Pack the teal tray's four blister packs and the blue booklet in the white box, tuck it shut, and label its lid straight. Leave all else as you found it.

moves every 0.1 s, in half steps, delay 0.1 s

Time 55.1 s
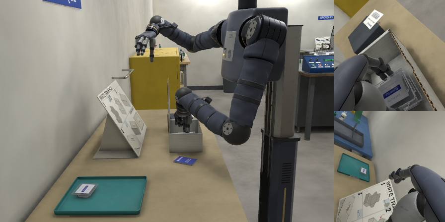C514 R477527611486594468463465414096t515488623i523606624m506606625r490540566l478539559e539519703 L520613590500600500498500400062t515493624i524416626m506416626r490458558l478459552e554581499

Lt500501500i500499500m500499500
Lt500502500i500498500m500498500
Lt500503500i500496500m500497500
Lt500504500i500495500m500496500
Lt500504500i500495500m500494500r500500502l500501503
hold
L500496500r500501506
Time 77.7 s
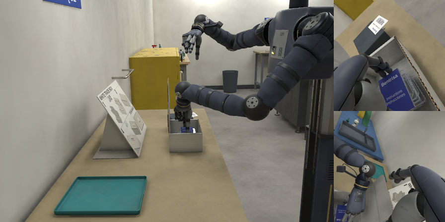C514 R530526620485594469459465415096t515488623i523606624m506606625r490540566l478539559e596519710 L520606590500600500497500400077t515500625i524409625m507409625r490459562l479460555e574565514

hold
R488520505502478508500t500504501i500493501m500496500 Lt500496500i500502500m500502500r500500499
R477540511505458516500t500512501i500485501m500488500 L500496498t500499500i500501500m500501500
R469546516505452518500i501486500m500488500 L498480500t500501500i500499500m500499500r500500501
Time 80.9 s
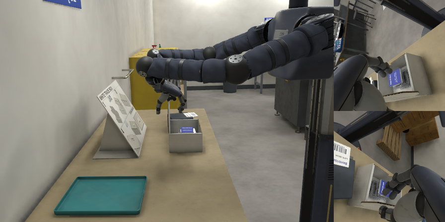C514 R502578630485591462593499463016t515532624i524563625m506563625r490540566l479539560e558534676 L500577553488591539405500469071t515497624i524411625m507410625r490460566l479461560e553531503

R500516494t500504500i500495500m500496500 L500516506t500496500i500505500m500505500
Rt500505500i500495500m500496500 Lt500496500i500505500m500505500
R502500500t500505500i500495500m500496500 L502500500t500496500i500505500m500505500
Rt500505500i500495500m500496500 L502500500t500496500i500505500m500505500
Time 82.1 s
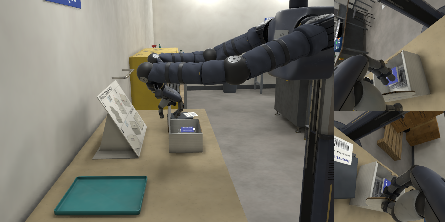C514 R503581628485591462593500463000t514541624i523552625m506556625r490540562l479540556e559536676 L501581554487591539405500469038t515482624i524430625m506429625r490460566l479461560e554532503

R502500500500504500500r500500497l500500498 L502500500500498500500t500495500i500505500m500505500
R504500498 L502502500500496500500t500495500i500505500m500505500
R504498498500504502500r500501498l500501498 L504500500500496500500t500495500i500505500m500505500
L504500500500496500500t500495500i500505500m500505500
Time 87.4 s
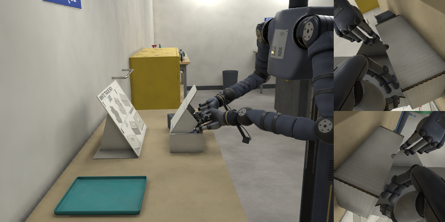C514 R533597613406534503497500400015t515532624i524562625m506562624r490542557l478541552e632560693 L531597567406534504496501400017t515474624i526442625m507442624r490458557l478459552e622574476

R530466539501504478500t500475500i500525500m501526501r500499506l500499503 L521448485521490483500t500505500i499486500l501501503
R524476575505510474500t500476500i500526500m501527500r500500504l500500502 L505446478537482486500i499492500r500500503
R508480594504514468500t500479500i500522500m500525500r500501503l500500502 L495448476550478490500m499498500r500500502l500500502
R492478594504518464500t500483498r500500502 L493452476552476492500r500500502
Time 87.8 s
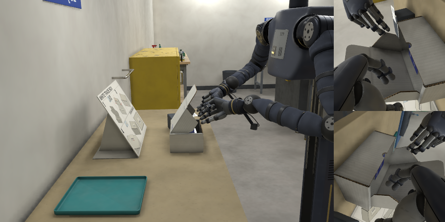C514 R539592625414551508492502400080t515501625i524595626m506595626r490541563l478539556e628540707 L535586563411545503508522403042t515482624i524425625m507425625r490459563l478460556e629574476

R474480575506518464500i500507498r500500502l501500502 L491460478544478492500r500500502
R458486546506516468500i500503499 L491470482536482494500r500500502l500500502
R449486532507514470500r500500501l500500502 L489476484532486494500r500501501
R447486527507514470500l500500501 L491476484530486495500r500501501
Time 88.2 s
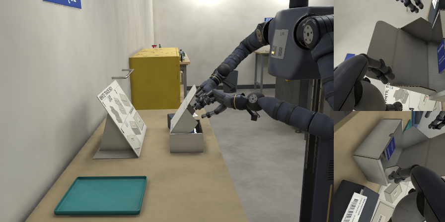C514 R533589640432571521481510402096t515488623i524605624m506606626r490541566l479539559e613523713 L533578559413549505523551417042t515482624i524425625m506425625r490459566l478460559e639578483

R435484519504516466500 L493472484534484494500l501501501
R424484512504518464500 L493470486538482494500
R414484504506518460500 L487470487542480492500
R404484499506520454500 L483468485546478492500
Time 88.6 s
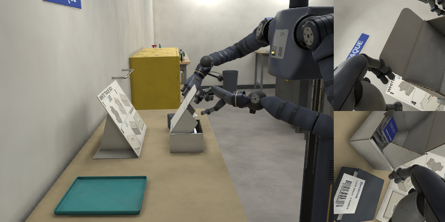C514 R519586645456584531473521406096t515488623i524606624m506607626r490541566l479539560e598536705 L531572556415551509535570438042t515482624i524425625m506425625r490460566l479461560e646582495

R405488482506522452500 L481466489550476492500
R418494462508522452500 L482468495550476490500
R439502437510522451500 L480468505550476490500
R458512416510522455500 L477470513550476492500e500500632
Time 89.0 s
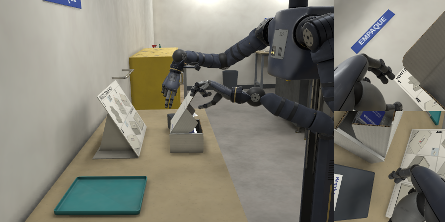C514 R501584639495592539469536412096t515488623i524606624m506607626r490541566l479539560e569544682 L527565554417554514550583475042t515482624i524425625m506425625r490460566l479461560e651585521

R475520403508520460500 L483480513536482494500e496496592
R485524397506518464500 L492490506516492497500
R487524395506518466500
R489526396506516468500 L502500498
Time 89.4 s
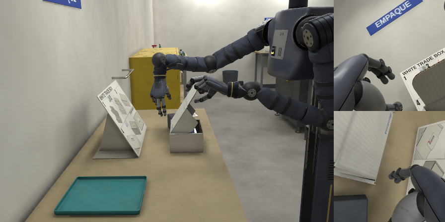C514 R497589618530586542471550418096t515488623i524606624m506607626r490541566l479539560e552543655 L524561556417554517554584498042t515482624i524425625m506425625r490460566l479461560e650584533

R492518424505512476500
R499508470
hold
R500502506500500502500
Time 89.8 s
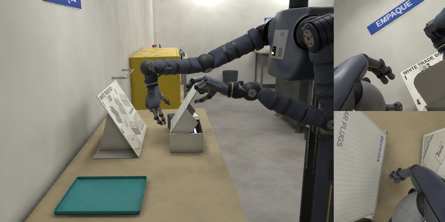C514 R497592605545579542473556422096t515488623i524606624m506607626r490541566l479539560e548540642 L524561556417554517554584498042t515482624i524425625m506425625r490460566l479461560e650584533

R500500502
hold
hold
hold
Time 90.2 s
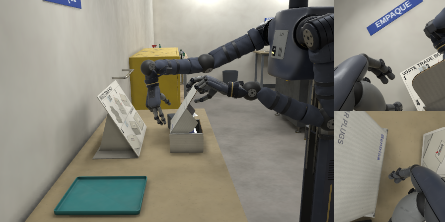C514 R497592605544579542473556422096t515488623i524606624m506607626r490541566l479539560e548540642 L524561556417554517554584498042t515482624i524425625m506425625r490460566l479461560e650584533

hold
L500500500
L500500498
hold
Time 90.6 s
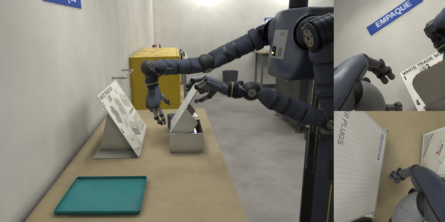C514 R497592606544579542473556422096t515488623i524606624m506607626r490541566l479539560e548540642 L524561556417554517554584498042t515482624i524425625m506425625r490460566l479461560e650584533

hold
hold
hold
hold
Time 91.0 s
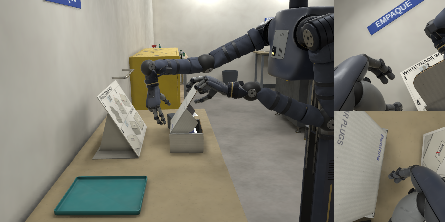C514 R497592605544579542473556422096t515488623i524606624m506607626r490541566l479539560e548540642 L524561556417554517554584498042t515482624i524425625m506425625r490460566l479461560e650584533

hold
hold
hold
hold
hold
hold
R500500500
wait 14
Le495504476
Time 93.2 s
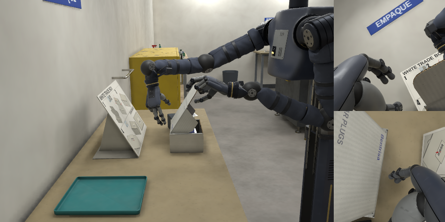C514 R497592605544579542473556422096t515488623i524606624m506607626r490541566l479539560e548540642 L524561556417554517554584498042t515482624i524425625m506425625r490460566l479461560e650584533

Le488508457
Le486508451
Le484506449
Le479504445
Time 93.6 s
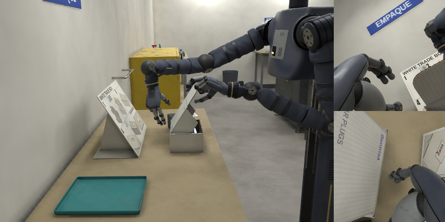C514 R497592605544579542473556422096t515488623i524606624m506607626r490541566l479539560e548540642 L524561556417554517554584498042t515482624i524425625m506425625r490460566l479461560e647586522

Le477504441
Le473502437
Le467498432
L500500500e461494428
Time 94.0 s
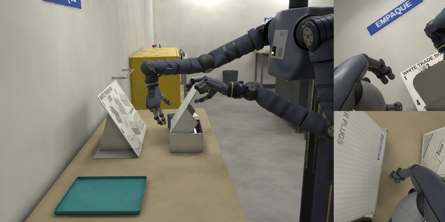C514 R497592605544579542473556422096t515488623i524606624m506607626r490541566l479539560e548540642 L524561556417554517554584498042t515482624i524425625m506425625r490460566l479461560e641586509

Le454488424
Le450484422
Le444478425
Le438472427
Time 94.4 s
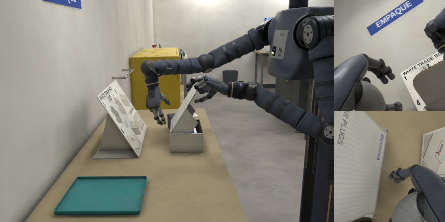C514 R497592605544579542473556422096t515488623i524606624m506607626r490541566l479539560e548540642 L524561556417553517554584498042t515482624i524425625m506425625r490460566l479461560e630582492

Le435466431
Le433462435
Le431458443
R502504496 L509502516500502502500t500495500i500505500m500505500e451474470
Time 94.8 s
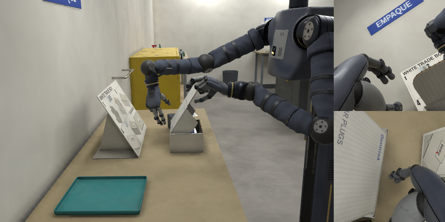C514 R497592605544579542473556422096t515488623i524606624m506607626r490541566l479539560e548540642 L524561556417553517554584498042t515482624i524425625m506425625r490460566l479461560e616574478

R508510490500502500500 L520510541500502508500e485504513
R511516485 L523510563500502510500i500505500m500505500
R513516485498502500500 L515504571t500496500i500505500m500505500
R511516485498502500500 L507502572i500505500m500505500
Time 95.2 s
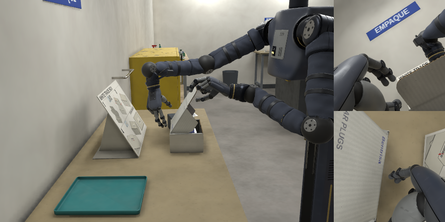C514 R499595602545579541472556422096t515488623i524606624m506607626r490541566l479539560e549542642 L528562568415549518549587498031t515477624i524431625m506431625r490460566l479461560e613578486

R509516484500504502500 L503500572t500496500i500505500m500505500
R511518481 L501500572t500496500i500505500m500505500e479518567
R511518481500502500500 L503500572t500496500i500505500m500505500
R509512486498502500500 L503498556498498500500t499496500i500506500m500505500
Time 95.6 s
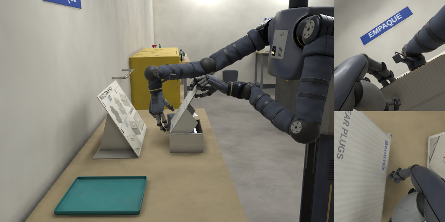C514 R501598599545580540470556423096t515488623i524606624m506607626r490541566l479539560e550545641 L529563584415549518549587498020t516472624i524438626m506438625r490460566l479461560e610582501

R506506496 L501500526496494496500t499496500i500506500m500505500e486504535
L500500506494494494500t500496500i499506500m500505500e485500515
Lt500496500i499506500m500505500
L500500498500498498500t500495500i500506500m500505500
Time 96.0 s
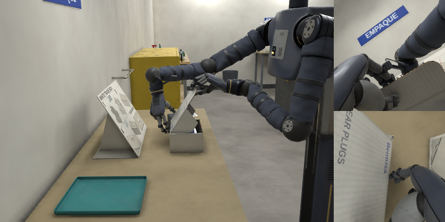C514 R501599598545580539469555423096t515488623i524606624m506607626r490541566l479539560e551546641 L529563587415552513552586497008t515467624i524445626m506444626r490460566l479461560e608583506

Lt500495500m500505500
L506506500501500514500t500495500i500501499m500504500
L514516499502500540500t501494498i498505498m500502498e505496476
L522528497503500556500t502484494i497510496m500506496r500500497l500500498e497494474
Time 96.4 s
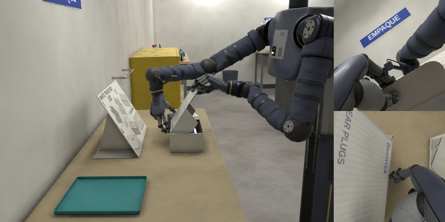C514 R501599598545580539469555423096t515488623i524606624m506607626r490541566l479539560e551546641 L530564587409540512540592498002t515464625i524447626m506448626r490460566l479461560e608583504

L522532499503500558500t503475489i496516494m499511493e487492485
R502500500 L520536499503500556500t503474488i496517493m499512493r500500497l501500497
L518540501502500552500r500500497l501499497
L514542501500502542500r500500497
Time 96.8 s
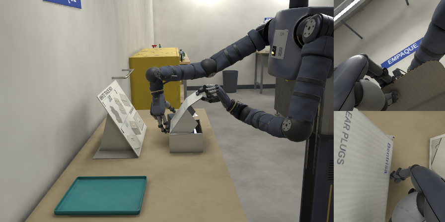C514 R502599598545580539469555423096t515488623i523606624m506607626r490541566l479539560e551546641 L535570587401500513500600501000t516463624i527449626m508450624r490460562l479461556e605582504

L508542502499502526500m497510494r500500497l500500498
L504542500501500512500i493514494r500500497l500500498
R500500500500500500500 L496542500
L488542501r500499498l500499498
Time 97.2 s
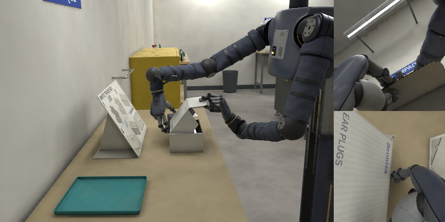C514 R502599598545580539468555423096t515488623i523607624m506607626r490541566l479539560e551546641 L537578587402487514487599501000t516462623i526450625m508449624r490460559l479460554e604582508

Ri502498500 L482540499
Ri502497501 L484532499
Ri502496501 Lt503474488i494512494r499499498l500499499
Ri502494502
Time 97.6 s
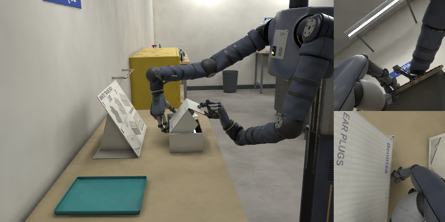C514 R501599598545580539468555423096t515488623i522607623m506607626r490541566l479539560e551546641 L535583587402486514486599502000t516463624i525451625m508449624r490459557l478459552e603582512

Ri502492502
Ri502491503 Lt504474488m497510495r500498499l500499499
Ri502489503
Ri503488504 L494506496t503483493i497508496m499507497r500499500
R504500500502500500500i503488503 L496508492498498494500t502496499i499502499m502502499r500501500l500501501
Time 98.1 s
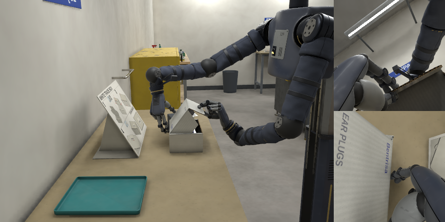C514 R501599598545581538468555423096t515488623i523605624m506607626r490541566l479539560e551546641 L535583587402486514486599501000t514463624i524450625m505449624r490457556l478458551e603582512

R504500500504502500500i503487503 L496512492500496492500t501501500i500499500m502499500
R506500500504502500500 L494514494499494488500t500502500i500498500m501498500r500501500
R506498498504504500500 L492516498499492484500t500503500i500498500m501498500
R506496498506504500500i502492502 L492516500499492482500t500504500i500495500m501495500r500501501l501500501
